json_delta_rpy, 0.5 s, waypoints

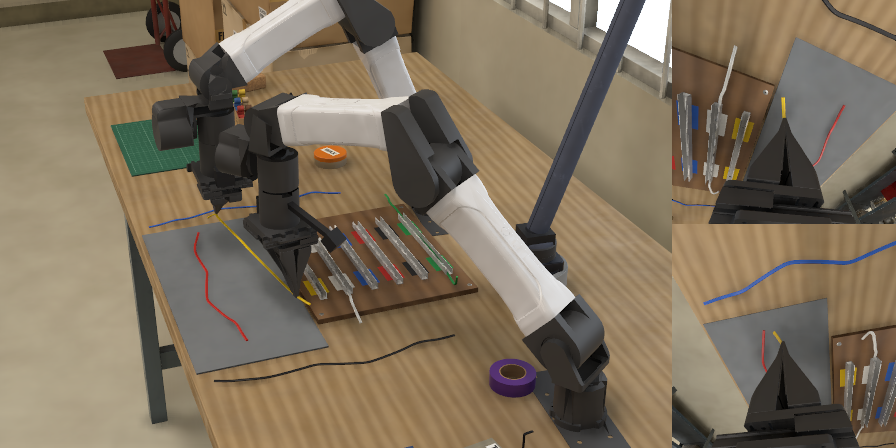R 429 -302 49, 1 -6 -100, -100 -9 -1, 0. L 354 -17 45, 2 1 -100, 97 26 2, 0. Camera 591 1335 862, -19 -87 -46, -97 23 -2

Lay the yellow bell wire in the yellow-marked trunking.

{"right": {"position": {"x": -71.5, "y": 3.2, "z": 5.0}, "rotation": {"roll": 0.0, "pitch": -0.2, "yaw": 0.0}, "grip": 0.01}, "left": {"position": {"x": -39.5, "y": 8.6, "z": 6.3}, "rotation": {"roll": 3.0, "pitch": 2.6, "yaw": -7.1}}}
